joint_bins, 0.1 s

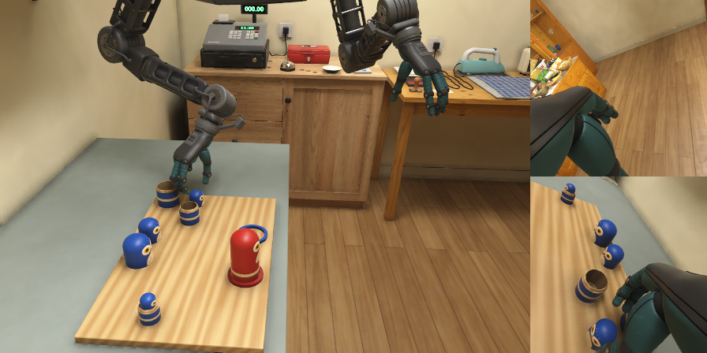R joints -38 21 -19 120 -31 -88 109, 212 -300 880, 0 1 -100, 22 -97 -1, 51, tips 15 14 125, 24 80 125, 6 80 125, -10 40 66. L joints 8 13 -22 122 0 -90 25, 490 146 1104, 0 0 -100, -100 0 0, 96, tips 15 12 123, 21 -106 124, 4 -106 125, -13 -107 122. Torso joints 571. Base. Camera 1117 -647 1405, -75 47 -47, 52 85 1

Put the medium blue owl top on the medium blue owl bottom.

129 127 128 122 127 132 130 136 128 128 128 128 128 128 128 128 128 128 128 128 128 128 128 128 128 128 128 255 128 128 128 128 128 128 128 128 128 128 128 128 128 128 128 128
